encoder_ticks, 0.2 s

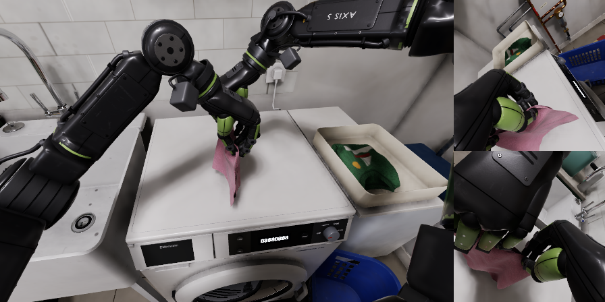R joints -44 142 45 87 -23 59 120, 489 -159 1045, 0 0 -100, 15 99 0, 0, tips 16 44 122, 21 59 125, 4 58 125, -12 55 122, -28 57 109. L joints 83 -2 -53 86 88 -90 -14, 385 -143 1045, 1 0 -100, 14 99 0, 0, tips 15 -41 123, 21 -55 125, 4 -56 124, -12 -52 122, -28 -53 109. Torso joints 341. Base. Head -18 42. Camera 103 -28 1317, 71 -23 -67, -31 -95 0
1547,3663,2558,3041,1790,2723,3408,0,16,44,122,21,59,125,4,58,125,-12,55,122,-28,57,109,2992,2028,1445,3026,3048,1022,1892,0,15,-41,123,21,-55,125,4,-56,124,-12,-52,122,-28,-53,109,341,0,0,2048,1843,2525

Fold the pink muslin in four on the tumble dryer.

1545,3657,2556,3044,1787,2720,3404,0,16,50,120,20,54,123,4,56,124,-12,55,122,-28,57,109,3001,2033,1425,3024,3059,1041,1893,0,16,-50,120,21,-47,122,4,-54,123,-12,-51,122,-28,-54,109,342,0,0,2048,1842,2525
